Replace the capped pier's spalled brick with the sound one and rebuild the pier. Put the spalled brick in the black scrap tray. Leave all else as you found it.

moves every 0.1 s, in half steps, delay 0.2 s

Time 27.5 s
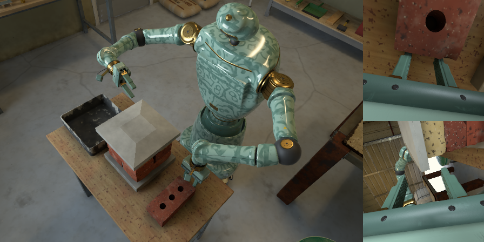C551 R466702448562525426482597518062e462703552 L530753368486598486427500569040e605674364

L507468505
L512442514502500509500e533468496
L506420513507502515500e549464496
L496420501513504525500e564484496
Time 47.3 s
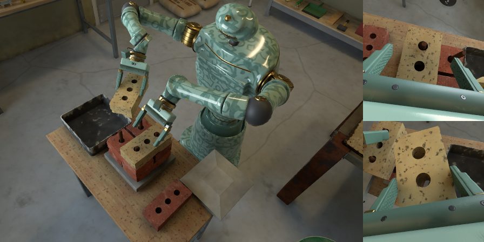C551 R463691439484571431403501523092e455663543 L484696388449570449429500570107e575646382

R495504578498466501500
R494510573498466501500
R494524565498466501500
R497536555498466501500
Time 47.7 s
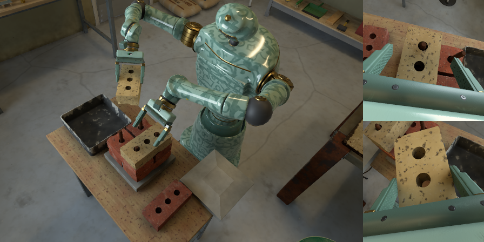C551 R462693456503570429400500496092e462670563 L484696388449570450429500571107e575646382

R499552548499466498500
R499564540499466498500
R501576533500466500500
R500580528501466502500
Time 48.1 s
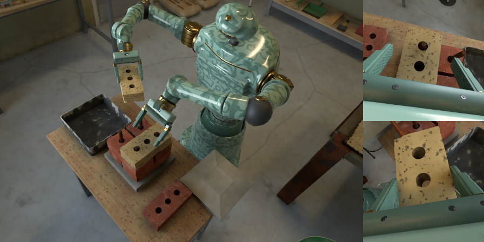C551 R461705467523570432405501468092e468674573 L484696388449570450429500571107e575646382

R501584526500470500500
R502582521500476500500
R503580516500486500500
R502574509
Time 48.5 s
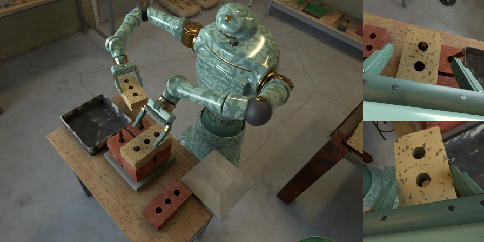C551 R460725472539569440416500446092e467676572 L484696388449570450429500571107e575646382

R501560504500500500500e490506485
R503540503
R503514503
hold
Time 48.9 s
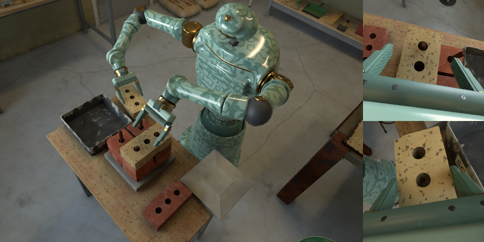C551 R460742473542570441418500442092e465679568 L484696388449570449429500570107e575646382

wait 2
R501490502
hold
L504496502
R503488503
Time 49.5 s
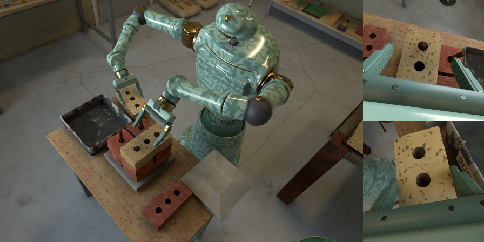C551 R461744473541570442418500442092e464679567 L484696388449570449429500571107e575646382

hold
R501488502
L504498502
hold
L504506502
L504524502
L501538502
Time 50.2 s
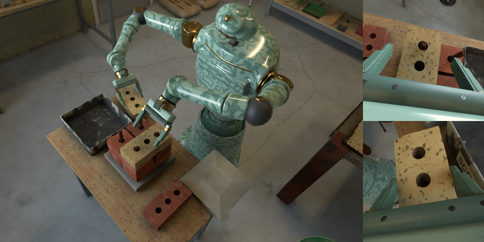C551 R461744473541570442418500442092e464679567 L484696388449570449429500570107e575646382

L501540502
R501496502 L503536500
R501508502497500500500 L504534502
R503516503 L504534502
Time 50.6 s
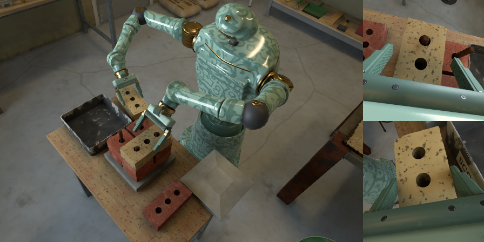C551 R461744473541570442418500442092e464679567 L484705388449570449429500570107e573650381

R503516503 L504532502
R503506503 L504522502
R503496503
hold
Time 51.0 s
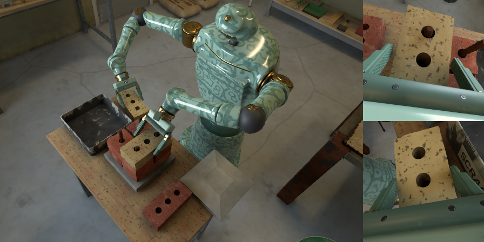C551 R461749473541569441418500442092e464681566 L484712388450570449429500570107e572654380

R503502500498500501514 L501498502500500500460
L501498502500500500460
L500498500500500500460
L500498500500500500490
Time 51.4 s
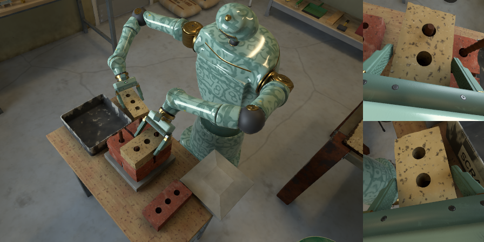C551 R461749473541569441418500442106e463681566 L484713388449570449429500570092e572655380

R501498502 L500496500500500500490
R501480502 L501486502500500500490
R502456499 L501470502
R506430492505498503500 L501444502
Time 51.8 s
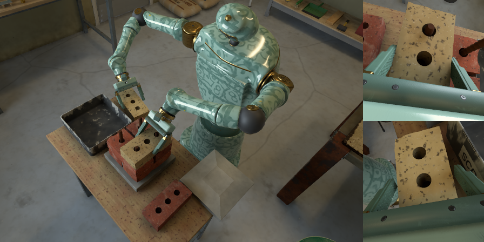C551 R461749473541569441418499442106e463681566 L484713388449570449429499570092e572655380

R510414481512496511500 L503418503497500503500
R517416467520494517500 L507400505
R519422458525494521500 L505398503
R521424454526494522500e467460433 L513418500498504504500
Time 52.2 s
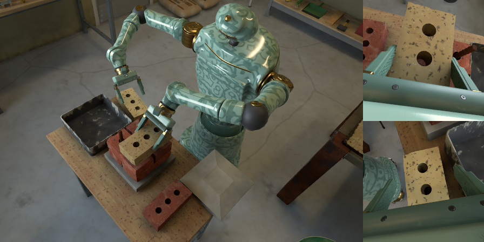C551 R462734469538575446419499441106e464678567 L484702388450571450429500571092e573650381

R520424452525494523497e469446419 L529444497498510504500
R521426451526494525500e472442408 L553470492500520503500
R523430447528494524500 L573488488498528501500
R528440437525494523500 L585500483498534501500
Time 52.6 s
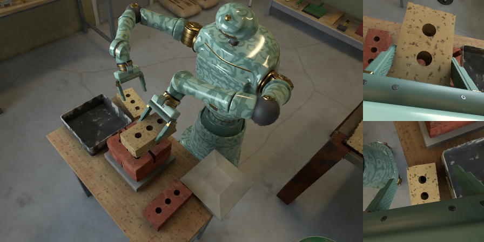C551 R466717459527589464422498437103e458670553 L488689388447570453434500575092e579643380

R530450427524494522500 L591500484498536501500e624522455
R532464420521494519500 L592500485500534500500
R537476417517496517500 L592500485500534500500
R537484414516496516500 L592502485498534501500
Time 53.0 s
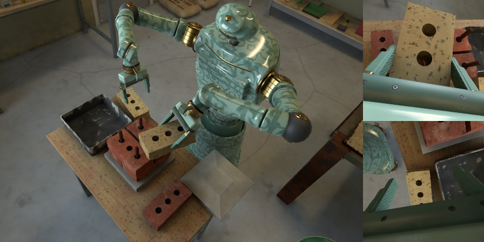C551 R472705444513598484426498433103e455656528 L506691384436570469456500590092e603647369

R536486412516496516500 L592500485500534503500
R537488411516496516500 L595498485500536503500
R537490414516496516500 L595498485500536503500
R533510425512496514500 L592502485498534501500
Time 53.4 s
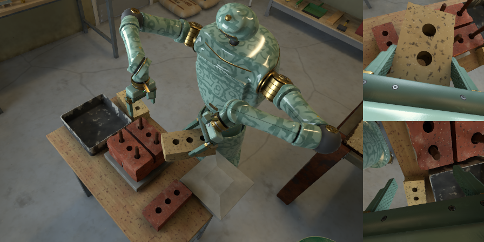C551 R479702424502600497428500431103e462647500 L526693380430570488482499598092e630657366

R526532441509496511500 L583508487498534501500
R513546468 L572516489500534503500
R504546492500498503500 L565524490500534503500
R500528503 L553532495501534502500
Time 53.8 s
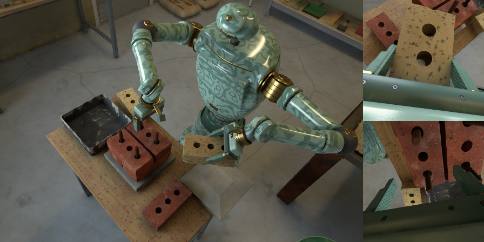C551 R486707409494600507430501429103e477646478 L545696376429570508511500599092e653667372

L543540498501534502500
L538550499500534500500
R500498503 L534554500500534500500
L528558500501530502500
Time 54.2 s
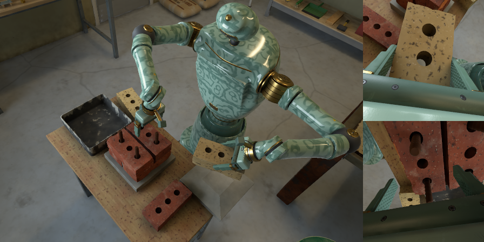C551 R486712408493599507430500429103e477649476 L555706374433569527537500593092e662672377

L521564500500524500500
L515572503500514500500
L510572502500504500500
L507558502500500500500
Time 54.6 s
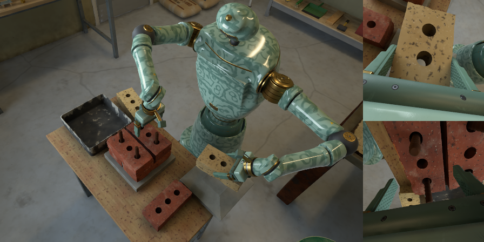C551 R486712408493600507430500429103e477649476 L560722374441570541557500582092e661675376

L505540503
L503514503
L503496503
hold
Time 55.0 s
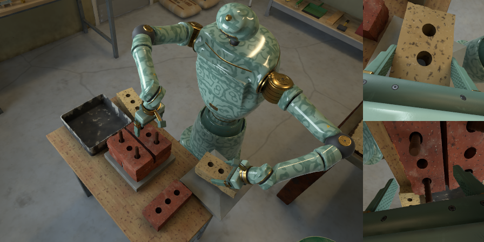C551 R486712408493600507430500429103e477649476 L560736374441570541557500582092e659677375

hold
hold
hold
R501498504 L501488502
R500498506 L500488503501500502500
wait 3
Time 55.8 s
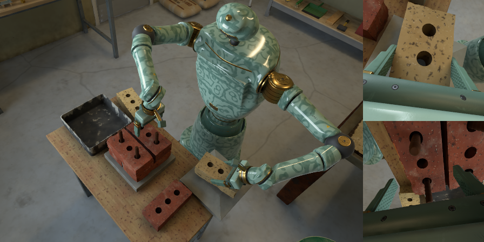C551 R486712409493600507430500429103e476649476 L560736374441570541557500582092e658677375

R521514522505500506500
R542532540513502512500
R550538547516502516500
R546536542514500514500
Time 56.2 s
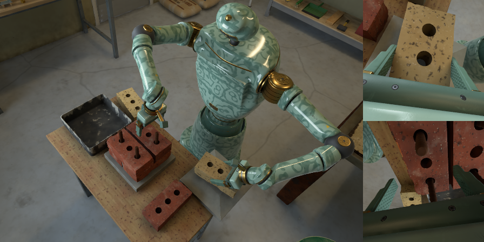C551 R489715411490599510430500429103e476649476 L560736374441570541557499582092e658677375

R529534528509500508500
R513528515
R515516518
R523504525
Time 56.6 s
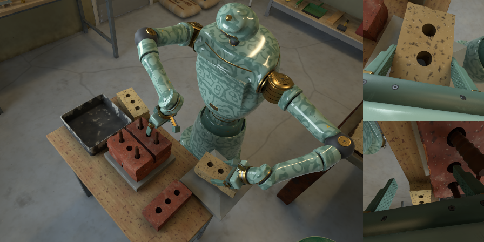C551 R496723418482597519430500429103e479650473 L560736374441570541557499582092e658677375

R520498520
R514496514 L504488502500500503500
R501486502502500499497
R487476488500500497500
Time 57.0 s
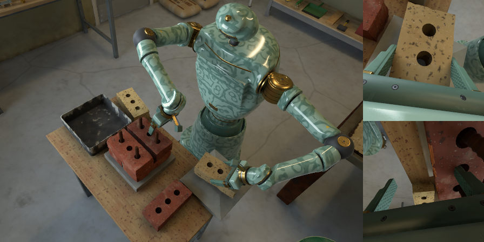C551 R498724420481597518429499429105e478651473 L560736374441570541557499582092e658677375

R469474469494500492500
R453486456490500488500
R453498456486500486500
R464506467486500486500
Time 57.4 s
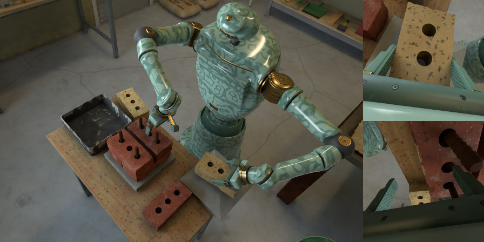C551 R494721416485598515429500429102e478650474 L560735374441569541557500582092e658677375

R481508484491500492500 L503488503
R495510497
R501510502
R504508505
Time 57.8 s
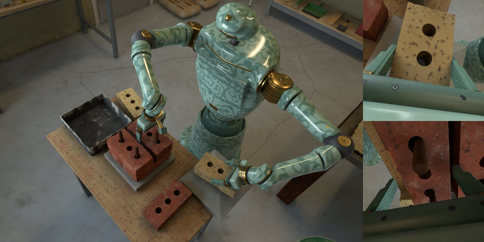C551 R487723409493599508429501429102e475655475 L560736374441569541557500582092e658677375

R506502508
R509500511
R506504508
R505510506499500498494 L504490502
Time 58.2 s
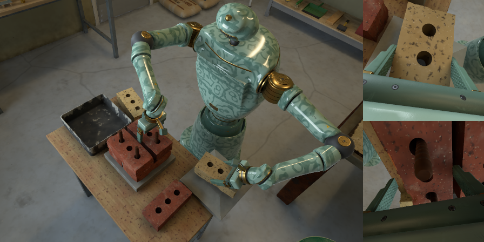C551 R488724410492599508429500429102e475656475 L560736374441569541557500582092e658677375

R498518501 L504502502
R497524500 L506514500
R496518498 L506516500
L503512500
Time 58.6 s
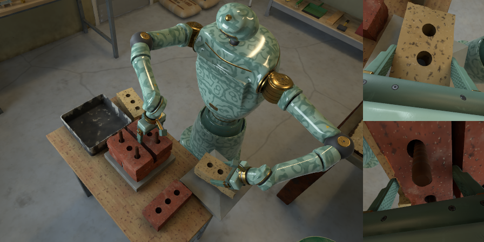C551 R487727409492599507429499429097e474657475 L560737374441569541557500582092e658677375

hold
hold
R501498502500500500460 L501502504500500500514
R501498502500500500460
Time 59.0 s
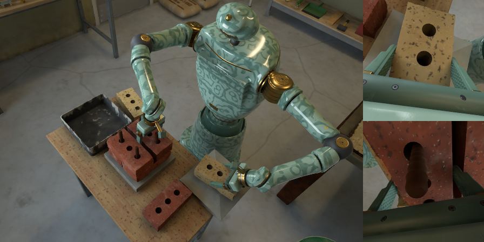C551 R487729409493599507429500429097e475659474 L560741374440569541557501582092e657678374

R501498502500500500460
R500498503500500500490
R498492501500500500490 L501488502
R499480498500500500490 L501466502
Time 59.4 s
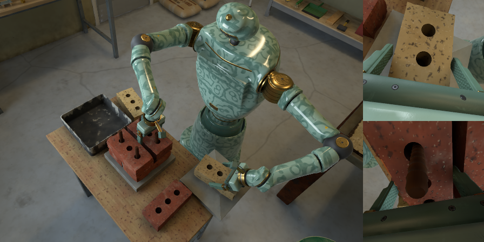C551 R487729409493599507429500429092e475659474 L560741374440569541557501582106e657678374

R499460498 L496446498500498497500
R499434498 L488430495500492494500
R503414500498500501500 L478440490501484489500
R503392500 L465470483501476483500
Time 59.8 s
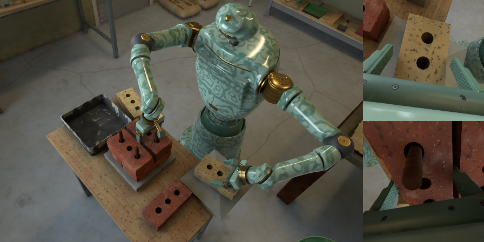C551 R486725409493599508429501429092e475658474 L559733373441570540556499583106e659677375

R502390499 L458492478502472480500
R502394499 L458498478500472479500
R500404503 L458498478500470479500e445480475
R497408505498502501500 L456498479500470479500
